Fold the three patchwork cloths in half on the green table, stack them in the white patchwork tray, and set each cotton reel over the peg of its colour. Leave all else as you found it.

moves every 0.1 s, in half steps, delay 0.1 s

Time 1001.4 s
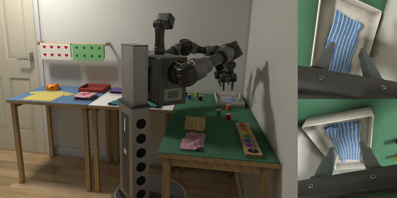C514 R642614747512593534401509511049e623535662 L647614790532592522595470487050e564538781

R451502429485492502500e512470462 L435502434485492514500
R452504428485490502500e509470465 L437504433488490513500
R455506425485488502503 L439504433489488512500e488480505
R455508425485484502500 L439506433491486510500e489470498
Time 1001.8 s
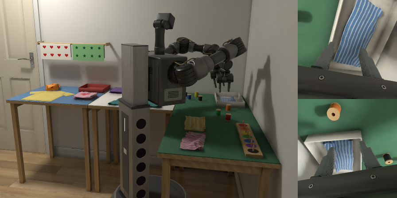C514 R633615733510596526401509504049e626529655 L635614778524596516597477495050e561535783

R457508425486484504500 L439508433491486510500e489472498
R459510426486486504500 L439510430491486510500e491474495
R462512429489488503500 L441512431489488509503e494480495
R463510433490488502500 L442512433492488509500
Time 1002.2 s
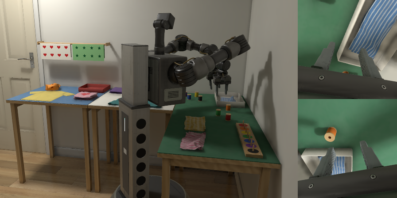C514 R624616719506598518400507494052e628527648 L623616765516598512598483505050e559530782

R463510433490488502500 L442512433492488509500
R465510434489488503500 L444510431492488509500
R465512434489488503503 L444512431491488508500e502494494
R466512435490488502500 L442512433492488509500e503482484
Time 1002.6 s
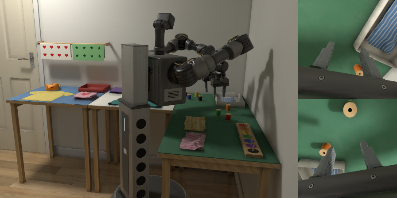C514 R617618707503599512401505486052e630526642 L612618752510599508598488514053e560529782

R466510435489488501500 L441510431492488509500e505482483
R466510433489488501500 L442510430492488509500
R465510434489488503500 L444510431492488506503
R466510435489488503500 L442512433493488507500
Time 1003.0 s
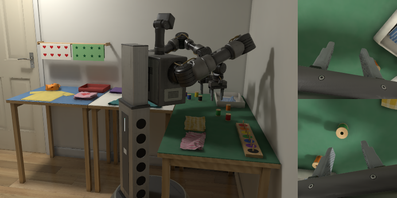C514 R611620694502600506403503478055e631525638 L601620739505600504597494522053e561528779

R471508442490490502500e502492486 L450510439493490507500
R476506455493492502500e500494492 L460508451495492506500
R484504470e498494493 L476504470496494504500
R492504488497498500500e501502499 L488502487
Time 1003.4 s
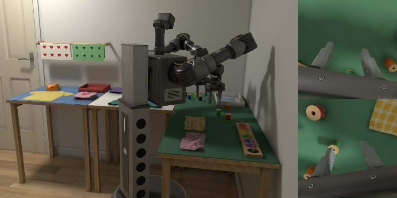C514 R606622684500600501404501472055e632524636 L592622729501600501596499529056e563529777

R498502496e499500501
hold
hold
hold
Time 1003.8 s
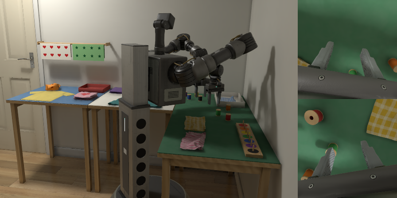C514 R605622683501600500404501471055e631524636 L591622728500600500596500530056e563529777

B497500492
B491500478
B484501461
R498498493 L498498493 B478501446
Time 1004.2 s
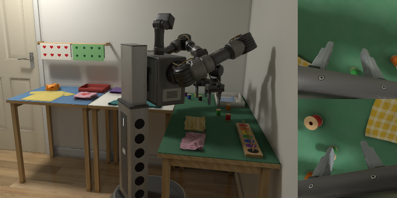C514 R603623677500600500403500477055e627524627 L592622722500600500597500524056e566529772

B473502436
L500498497 B470502430
B469502426
L500498500 B470502428
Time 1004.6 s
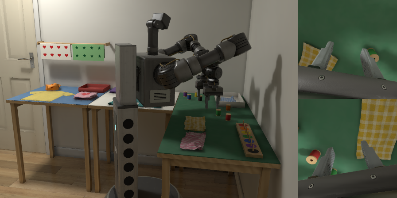C514 R593622651500600500400500496055e606524599 L591622698500600500600500504056e576529753

B472502433
L500500500 B475501442
B480501454
B487501468
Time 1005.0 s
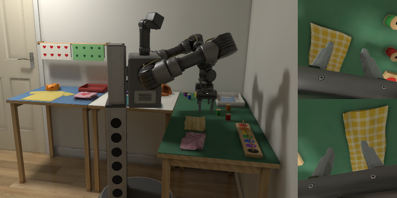C514 R581622633501600500401501512055e589524582 L587622680500600500599500488056e581529738

R502500504 L502502504 B494500483
L502502504
hold
hold
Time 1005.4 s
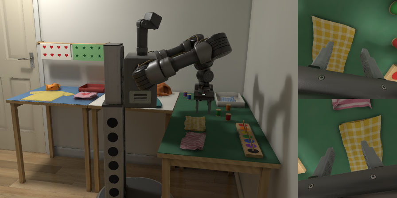C514 R578622629500600500401500517055e581524575 L586622676500600500599500484056e582529732

hold
hold
R500500500
hold
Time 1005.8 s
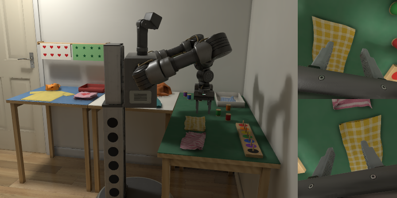C514 R578622629501600500401501517055e581524575 L586622676500600500599500484056e582529732

hold
hold
R499508499 L499508499
R499516499 L499518499
R499528499 L498530496
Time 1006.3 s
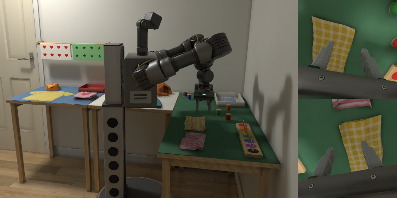C514 R578623629500600500401501517055e581525576 L586623676500600500599500484056e583530732

R500534500 L500534494500502500500
R497538500 L497538495
R497540500500502500500 L498540496
R496540499 L498540496
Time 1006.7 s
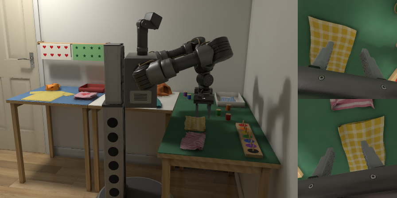C514 R578629629500600500401500517055e583529577 L585628675500600500599500483056e584534730

R499540499 L498540496500502500500
R499540499 L497540497
R497538500 L497540497
R497540500 L499540499
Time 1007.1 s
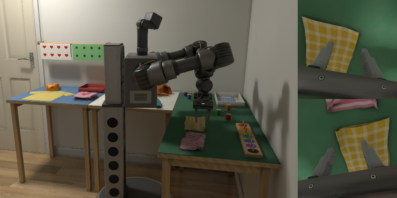C514 R577636629500600500402500518055e586535578 L585636674500600500598500482056e586540729

R497538500 L499538499
R500532500e507520504 L497532500
R500522500 L499522499
R500512500 L499512501
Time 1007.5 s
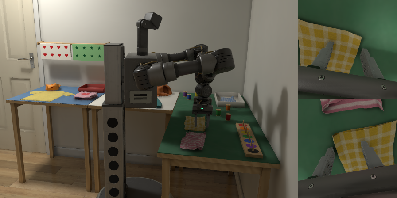C514 R577644629500600500402500518055e587541579 L585644674500600500598500482056e588546728

hold
R499500501
hold
hold
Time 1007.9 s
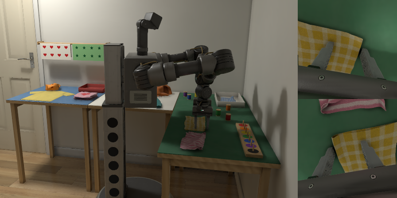C514 R577645629500600500402500518055e588542580 L585645674500600500598500482056e588547728

R500500500 L500500500
R500502500 L500502500
R500504500 L500504500
R500506500 L500506500
R500506500 L500506500
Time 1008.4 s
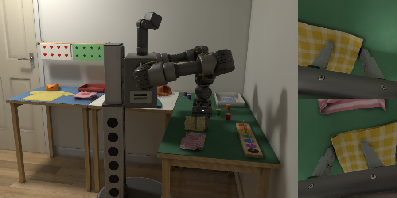C514 R577646629500600500402500518055e588543580 L585646674500600500598500482056e588548728

R500506500 L500506500
hold
hold
R500504500500500500497 L499506499499500499496
R497504500 L497506500
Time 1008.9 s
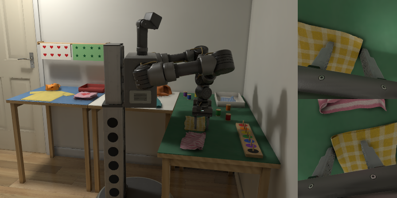C514 R577646629500600500402500517055e588543580 L585646674500600500598500482056e588548727

R497504500500500500493 L497504500499500499493
R497504500 L497504500
R497504500501500499496 L497504500500500500495
hold
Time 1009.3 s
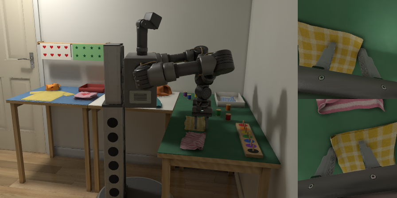C514 R576646629499600500402500517048e588543580 L584646674500600500598500482048e588548728

R497506500501500499495 L497506500499500499496
R494506500 L496504502
R496504499500500500496 L496506502499500499496
R494504500 L494506500500500500500
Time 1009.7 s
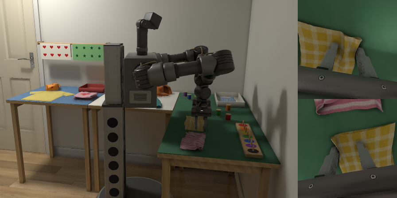C514 R575646630500600500402500517038e588543580 L583646674500600500598500482039e588548728

R497504500499500499497 L494504500500500500496
R494506500
R497506500500500500496 L496506502500500500496
R494504500 L494506500
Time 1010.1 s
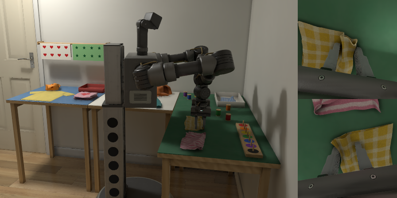C514 R574646630500600500401500517028e588543581 L582646674500600500598500482028e588548728

R497504500500502500495 L494504500500500500496
R494506500
R497506500500500500497 L496506502500500500496
R494504500 L494506500
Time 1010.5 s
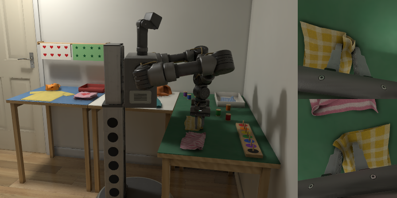C514 R574646630500600500402500518020e588543581 L582646675500600500598500482020e588548728

R497504500500500500495 L494504500500500500496
R494504500 L494504500
R497506500500500500497 L496506502499500499495
R494506500 L494506500
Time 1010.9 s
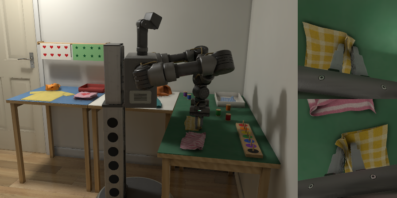C514 R573646630500600500402500518015e588543581 L581646675500600500598500482015e588548728

R494504500500500500494 L493506502500500500494
R492504500500500500494 L490504502501500501494
R492506500 L489504503
R492506500500500500500 L490506502
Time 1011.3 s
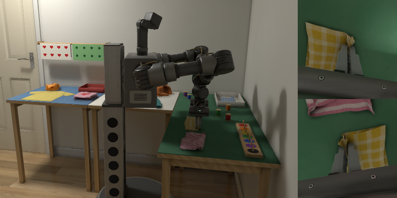C514 R572646630500600500402500518006e588543582 L580646675501600500598499483003e588548727

hold
R494504500500500500490
L496504502
hold
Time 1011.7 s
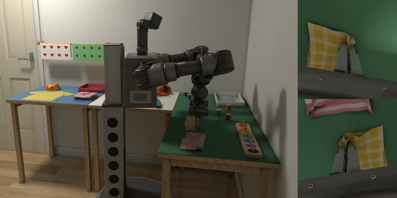C514 R572646630501600500402501518004e588543582 L580646675501600500598499483003e588548727

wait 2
R497496500 L497494500
R499486499 L497484500499500501500
R500474500499500501500 L500472500
R500466500499500501500 L500466500499500501500
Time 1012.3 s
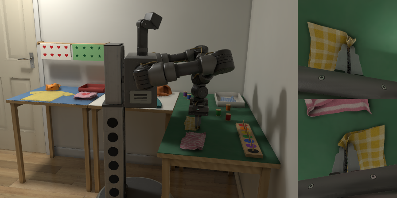C514 R572644630500600500402500517004e588541581 L579643675500600500598500483003e588546728

R501462501 L500464500
R501462501 L500464500
R501462501 L501462501
R499464501 L500464503
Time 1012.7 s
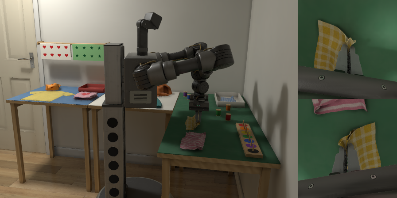C514 R572636631500600500402500518004e586535580 L579636675500600500598500482003e586541730

R500464503 L500464503
R500466503 L500466503
R501472501 L500472503
R500480500 L501478501
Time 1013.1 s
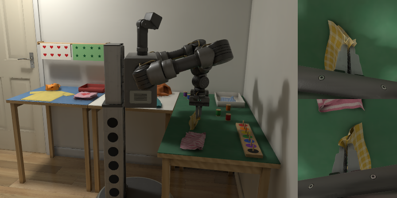C514 R572630631500600500402500518004e584530579 L580630675500600500598500483003e585536731

R500488500
hold
hold
hold
R501488501 L501486501
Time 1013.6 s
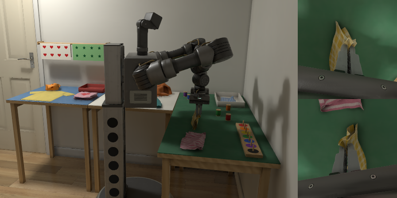C514 R572628631500600500402500518004e583529579 L580628675500600500598500483003e585535732

R503474503 L503472503
R506454502e481460491 L504454504e485460508
R507444504e478454489 L506446505
R512440508e477454490 L513440506
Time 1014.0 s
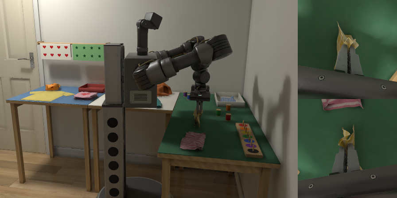C514 R573621632500600500402500518004e581523578 L581621676500600500598500482003e582529733

R519444512e480460493 L522442509500502500500
R531454519501504499500e485470502 L534452516501504499500
R540464527504508498500e491480508 L544464523503508497500e481464512
R546476536504510498500 L553476528503508497500e479464508
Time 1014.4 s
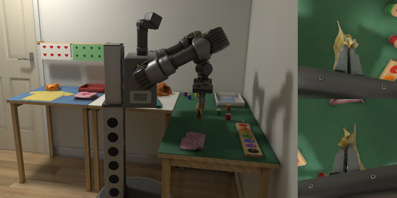C514 R578612635500600501402500520004e577517578 L586612679501600500598499480003e578522736

R547486537504512496500 L555486528501510496500e485474508
R546492536504510496500 L558492528502510494500
R545494534504510496500 L560494529502510494500
R543496533503510497500 L557496529502508494500
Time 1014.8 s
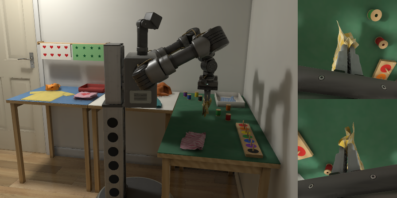C514 R586610641502600503403501526004e578517581 L596610683503600501597497474003e576519738

R542496532503510497500 L557496529501508496500
R542496532503508497500 L557494529501510496500
R543494533504508496500 L558494531501510496500
R543494533504508496500 L558494531502510494500
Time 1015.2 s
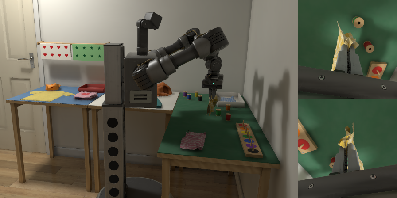C514 R594609647504600505405502531004e579518586 L607609689506600502595495469003e576519739

R543494533505510497500 L558494528502508494500
R543494533504510498500 L558494528502508494500e500498494
R543494533503510497500 L558494528501508496500e500498494
R542494532504508496500 L557494529501510496500
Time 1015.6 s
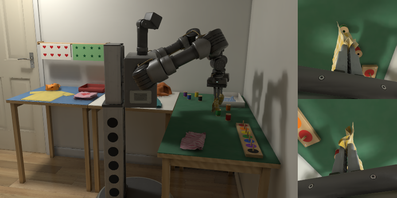C514 R603608653505600507407502537004e580520591 L618608694509600503593493463003e577520739

R540496533504508496500 L557494529501510496500
R543496533504508496500 L557496529502510494500
R542496532503510497500 L555496528502508494500
R534494525503508497500 L545496524501506496500
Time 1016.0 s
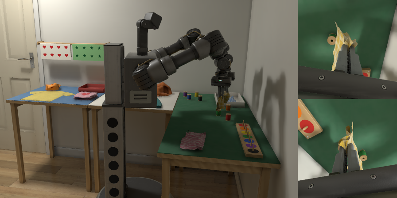C514 R612607660508599509410504543004e580522599 L631607700512599503590490456003e577521738

R524496518 L534496516501504499500
R512498511501502499500 L517496507501504499500
hold
hold
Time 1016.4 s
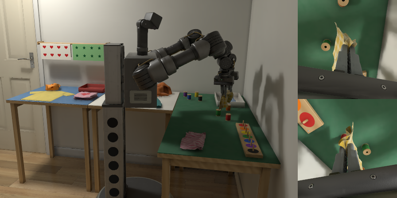C514 R615606662509599509411504545004e580523602 L635606702513599503588490454003e578521737

hold
hold
hold
L500500500
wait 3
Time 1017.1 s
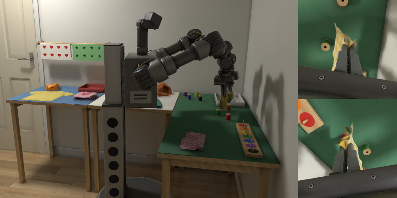C514 R615606663509599510411504545004e580523602 L635606702513599503588490454003e578521737

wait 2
B501500502
B504500511
B510500525
L502502504 B517501542
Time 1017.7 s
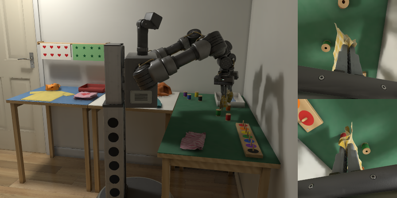C514 R616606666509599510409504542004e584523605 L635606707513599504590490457003e577521740

R503502505 L502502507 B522501556
B526502567
R499500504 L499500504500498500500 B528502572
B529502574
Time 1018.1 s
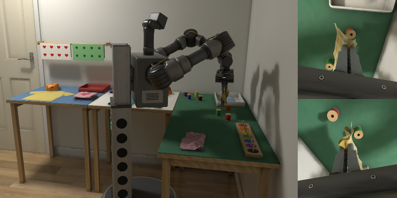C514 R622606693507599511403504525004e601523626 L633606736512599506596490474003e570521758

L499500501 B528502570
B527502567
B523501556
B518501543
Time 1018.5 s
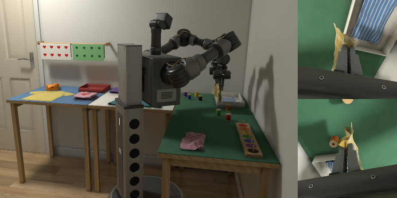C514 R623607721505599512400504506004e615523652 L626606766511599508599490494003e560521775

L500496494 B511501528
R500496494
R501496493 L501496493
hold
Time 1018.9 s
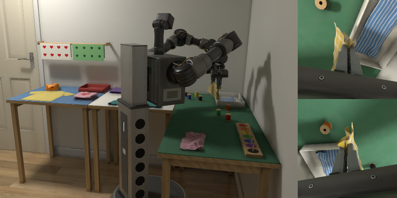C514 R622606728504599512400504501004e618523659 L623606773510599509599490499003e556521778

hold
hold
hold
hold
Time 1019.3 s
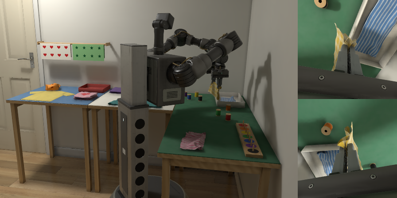C514 R623606728504599513400504501004e618523658 L623606772510599509599490498003e557521778

hold
hold
hold
R503500508503502500500 L505500510501502499500
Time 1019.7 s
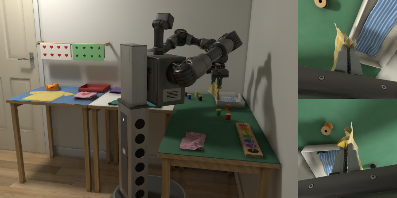C514 R623606727504599513400504501004e618523658 L623606772510599509599490498003e557521778

R507500519 L511500518503504497500
R512502532507504498500 L519502530505504497500
R516504539510506498500 L525504538507506495500
R518504543511508499500 L528504544508508494500
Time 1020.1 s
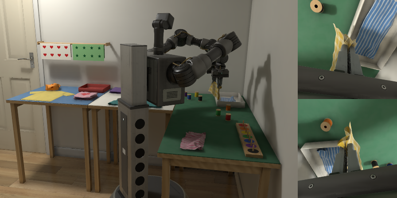C514 R624606732505599515400505503004e617524660 L625606776512599511599488496003e557522778

R518502543511508499500 L528502544507508493500
R518500543510508498500 L527502542507508493500e509522508
R515502543511506497500 L525502544507506493500
R517502544510506498500 L525502544508506494500
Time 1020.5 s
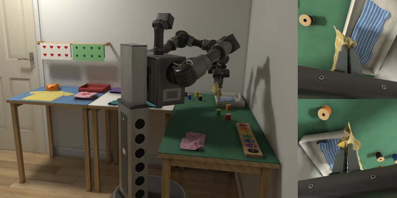C514 R628607741507597523401505510004e616528664 L632607785518597515598484489003e559526779

R518502543511506499500 L528502544508508494500
R519500541511508499500 L529500542508508494500e510524504
R519502541513508498500 L528502544507508493500
R520502544513508498500 L525504544507508493500
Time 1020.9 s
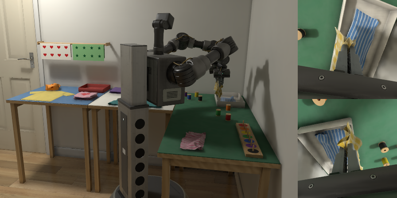C514 R632607749509595529401504514004e615531668 L637607793522596518597481484003e560530779

R520504547513508498500 L527506545509508492500
R520508544511508497500 L525508541508506494500e510530504
R518514540511504497500 L526512537507504493500
R518520537510502495500 L525520535505500491500
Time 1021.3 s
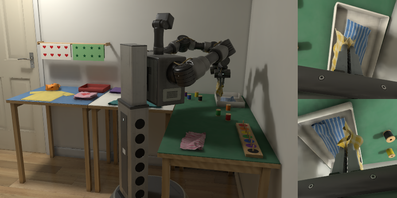C514 R635609758512593536402505519004e613536672 L642609801527594521595477479003e562535780

R516526533508500497500 L523526534505498491500
R511524526507498495500 L517526526
R509518516505498497500 L511518518504498496500
R506508508 L506510508
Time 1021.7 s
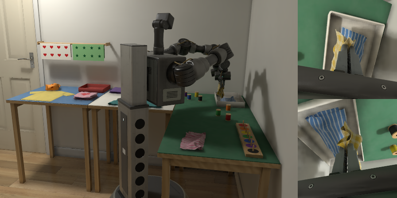C514 R638613763513591540402506519004e612540675 L645613806531592523594474479003e563539780

hold
hold
R499500499
hold
